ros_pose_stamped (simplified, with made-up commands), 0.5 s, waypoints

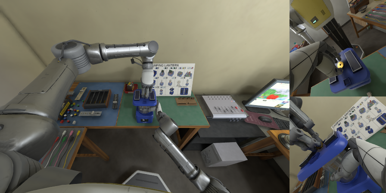R 564 71 164, 31 92 -23, 95 -32 -1, 88, tips 10 -1 134, 25 103 136, 6 103 135, -11 104 131. L 562 69 262, 0 1 -100, 98 17 0, 26, tips 15 -30 134, 26 -72 135, 6 -71 135, -11 -45 63. Base. Head 8 46. Camera 136 11 683, 69 10 -72, 14 -99 0
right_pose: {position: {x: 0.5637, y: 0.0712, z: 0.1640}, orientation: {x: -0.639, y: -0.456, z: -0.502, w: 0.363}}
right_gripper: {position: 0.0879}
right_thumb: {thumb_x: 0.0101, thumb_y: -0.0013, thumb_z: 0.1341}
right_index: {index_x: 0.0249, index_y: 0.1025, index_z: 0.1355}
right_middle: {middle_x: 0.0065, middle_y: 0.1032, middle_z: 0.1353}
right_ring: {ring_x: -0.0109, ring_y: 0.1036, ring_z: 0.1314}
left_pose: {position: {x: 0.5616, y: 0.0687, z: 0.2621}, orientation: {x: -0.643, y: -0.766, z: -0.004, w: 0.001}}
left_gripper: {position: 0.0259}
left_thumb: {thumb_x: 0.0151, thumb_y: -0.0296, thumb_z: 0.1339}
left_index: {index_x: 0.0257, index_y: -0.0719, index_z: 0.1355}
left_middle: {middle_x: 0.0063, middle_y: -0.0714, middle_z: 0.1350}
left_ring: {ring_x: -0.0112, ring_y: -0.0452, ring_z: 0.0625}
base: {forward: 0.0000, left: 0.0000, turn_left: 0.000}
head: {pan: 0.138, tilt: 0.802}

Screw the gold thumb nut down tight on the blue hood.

right_pose: {position: {x: 0.5636, y: 0.0716, z: 0.1638}, orientation: {x: -0.639, y: -0.456, z: -0.502, w: 0.362}}
right_gripper: {position: 0.0732}
right_thumb: {thumb_x: 0.0111, thumb_y: 0.0228, thumb_z: 0.1350}
right_index: {index_x: 0.0239, index_y: 0.0906, index_z: 0.1375}
right_middle: {middle_x: 0.0064, middle_y: 0.0959, middle_z: 0.1352}
right_ring: {ring_x: -0.0109, ring_y: 0.0988, ring_z: 0.1320}
left_pose: {position: {x: 0.5620, y: 0.0709, z: 0.2629}, orientation: {x: -0.127, y: -0.992, z: -0.005, w: 0.000}}
left_gripper: {position: 0.0267}
left_thumb: {thumb_x: 0.0154, thumb_y: -0.0295, thumb_z: 0.1339}
left_index: {index_x: 0.0258, index_y: -0.0717, index_z: 0.1355}
left_middle: {middle_x: 0.0063, middle_y: -0.0720, middle_z: 0.1350}
left_ring: {ring_x: -0.0112, ring_y: -0.0440, ring_z: 0.0691}
